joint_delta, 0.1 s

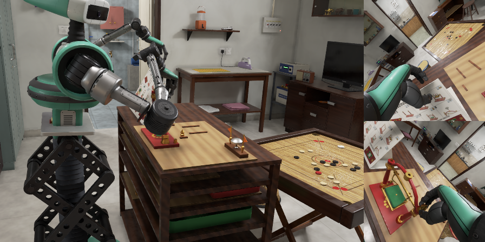R joints 59 26 -50 130 43 -100 46, 391 10 249, 4 4 -100, 88 48 6, 7, tips 14 36 124, 24 58 125, 5 59 125, -10 43 56, -22 42 51. L joints 54 84 -22 110 80 -80 23, 474 399 356, 8 0 -100, -100 0 -8, 36, tips 15 -21 124, 24 -73 126, 7 -72 125, -10 -40 66, -21 -39 60. Torso joints 301. Base. Camera -61 -1365 563, 35 89 -29, 94 -35 3

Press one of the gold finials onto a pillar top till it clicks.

R506497505500507492500493t502515495i498493498m500493497r500500500l500500500 L499502500501502501501499t500501500i500500500m500500500r500500500l501500499 B500500500
